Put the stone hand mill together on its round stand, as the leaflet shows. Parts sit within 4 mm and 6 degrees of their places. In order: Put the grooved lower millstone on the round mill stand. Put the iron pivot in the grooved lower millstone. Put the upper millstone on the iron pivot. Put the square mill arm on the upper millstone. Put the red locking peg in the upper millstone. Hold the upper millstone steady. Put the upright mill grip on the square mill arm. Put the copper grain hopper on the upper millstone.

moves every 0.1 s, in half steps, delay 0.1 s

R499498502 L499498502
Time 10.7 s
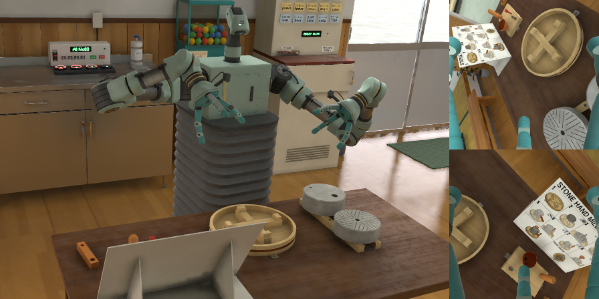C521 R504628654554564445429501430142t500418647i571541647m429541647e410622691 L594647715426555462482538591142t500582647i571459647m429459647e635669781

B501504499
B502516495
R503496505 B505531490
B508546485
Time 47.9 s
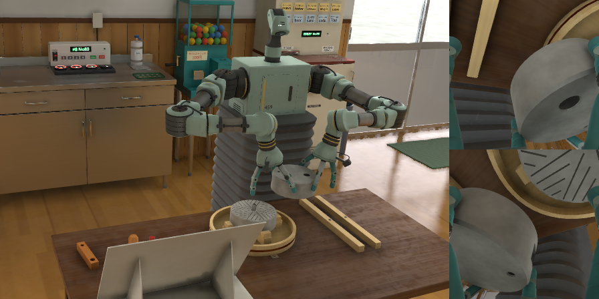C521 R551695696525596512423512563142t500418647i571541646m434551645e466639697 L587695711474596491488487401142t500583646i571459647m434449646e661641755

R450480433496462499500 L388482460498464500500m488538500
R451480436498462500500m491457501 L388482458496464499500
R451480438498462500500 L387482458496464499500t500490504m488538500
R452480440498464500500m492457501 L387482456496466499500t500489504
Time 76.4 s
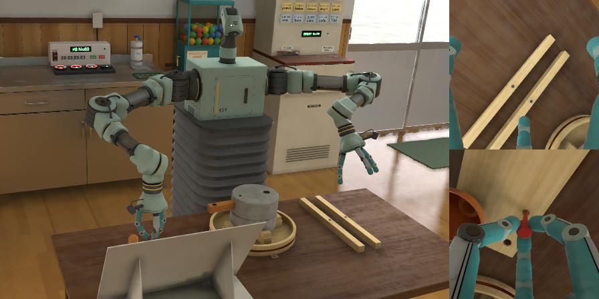C521 R455715636502600492461509592013t500486647i513507647m487507647e405634687 L633685712536582455507450414142t500582646i571459647m429459647e649624797

R502432502
R508422508
R521418515
R539420525
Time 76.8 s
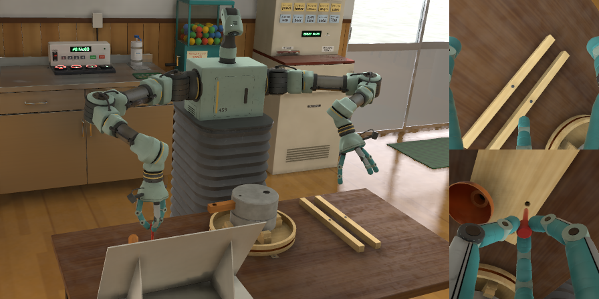C521 R456704636502600491461509592013t500486647i513507647m487507647e404630688 L633685712536582455507450414142t500582646i571459647m429459647e649624797

R559424536
R578428546
R590432555
R597434559502500500500e553466467
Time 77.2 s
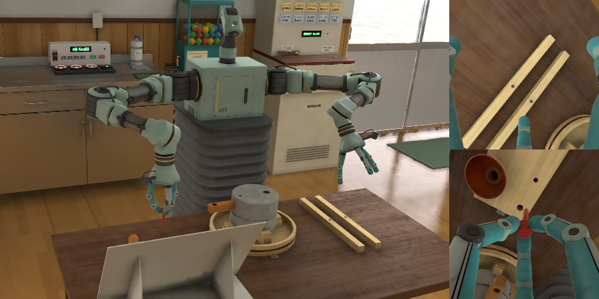C521 R467692642502600491461509592013t500486647i513507647m487507647e407625686 L633685712536582455507450414142t500582646i571459647m429459647e649624797

R599436561
R599440561
R599444561502500500500
R601454562
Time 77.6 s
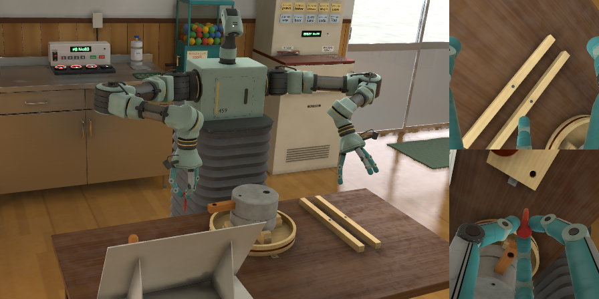C521 R481684651502600492461508592013t500486647i513507647m487507647e413621682 L633686712536582456507450414142t500582646i571459647m429459647e649624797

R605464563
R606480565502500500500
R608488568
R610496568
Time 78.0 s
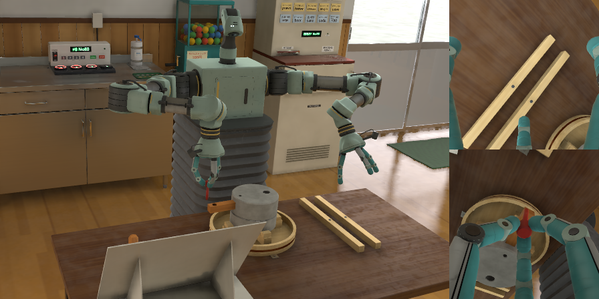C521 R500678662501600493461507592013t500486647i513507647m487507647e430617675 L633685712536582455507450414142t500582646i571459647m429459647e649624797

R610496568502500498500
R601498562
R590498557
R566498542i490493495
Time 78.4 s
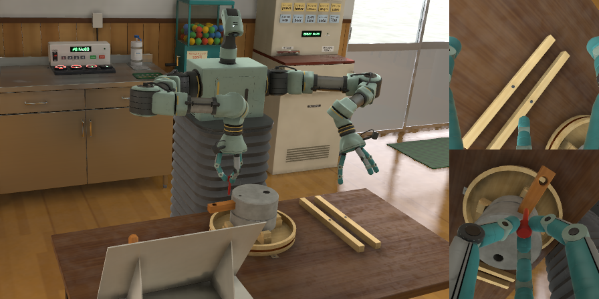C521 R518678673501600494461506592013t500486647i513507647m487507647e446617671 L633686712536582455507450414142t500582646i571459647m429459647e649624797

R546498531
R523498516
hold
hold
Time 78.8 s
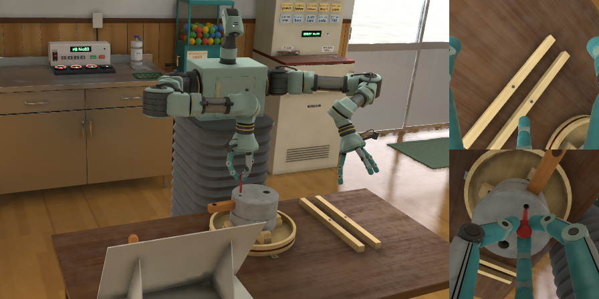C521 R524678676502600494461506592013t500486647i513507647m487507647e453618670 L633686712536582455507450414142t500582646i571459647m429459647e649624797

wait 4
R496500501
R496504501502500500500
R496510499
R496516499
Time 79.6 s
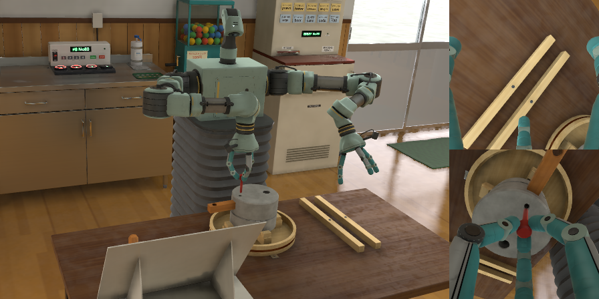C521 R524679676502600494461506592013t500486647i513507647m487507647e453618670 L633686712536582455507450414142t500582646i571459647m429459647e649624797

R496522499
R496526501
R496530501500500498500
R496530501
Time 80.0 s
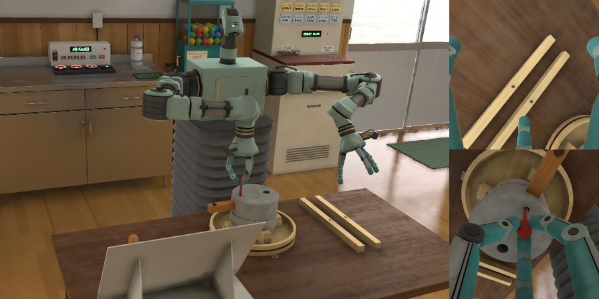C521 R524683676502600495461506592013t500486647i513507647m488507647e453621670 L633686712536582455507450414142t500582646i571459647m429459647e649624797

R498532502
R498532502
R498532502
R498528502i489494494m511493494
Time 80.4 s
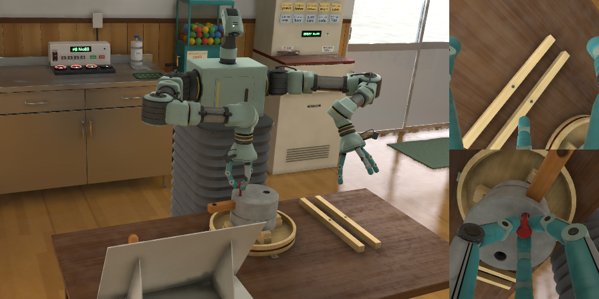C521 R523688676502600495461505592013t500486647i513507647m488507647e452625669 L633686712536582455507450414142t500582646i571459647m429459647e649624797

R498524502
R498518502
R498512502t500507497i492495496m508495496
Rt500502499i497498499m503498499
